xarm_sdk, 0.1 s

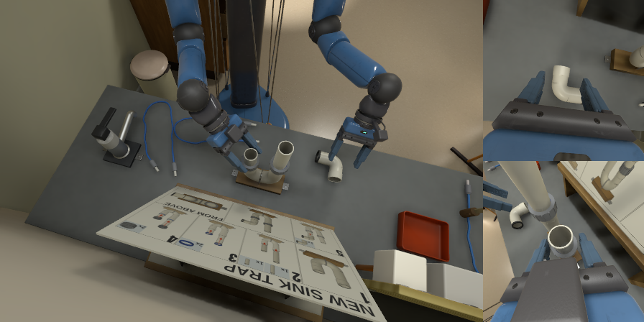R 600 -40 150, 50 58 -64, 76 -65 1, 59. L 593 254 87, 53 -25 -81, -34 -94 6, 69. Base. Camera 850 -79 767, -37 3 -93, 6 100 0
right.set_servo_cartesian([599.7, -39.8, 150.4, 179.5, -50.3, 50.0])
right.set_gripper_position(538)
left.set_servo_cartesian([592.5, 253.7, 86.9, 175.6, -35.3, -17.6])
left.set_gripper_position(626)
base.move(0.0, 0.0, 0.0)

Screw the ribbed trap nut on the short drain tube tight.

right.set_servo_cartesian([600.1, -39.4, 151.1, 179.5, -50.3, 69.0])
left.set_servo_cartesian([592.6, 253.7, 86.8, 175.6, -35.3, -17.6])
